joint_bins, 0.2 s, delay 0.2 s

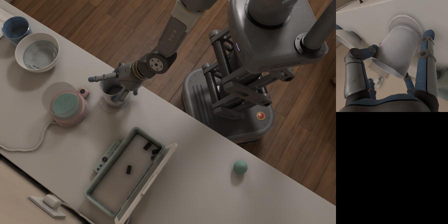R joints -22 53 100 -118 23 53, 537 121 86, 66 -11 -74, 16 99 0, 71, tips 0 -46 123, 82 0 119, 0 39 123, -82 0 119. Torso joints 272. Camera 451 545 950, -7 -33 -94, -98 20 0

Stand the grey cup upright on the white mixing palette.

128 128 128 129 128 126 114 128 128 128 128 128 128 128 128 128 128 128 128 128
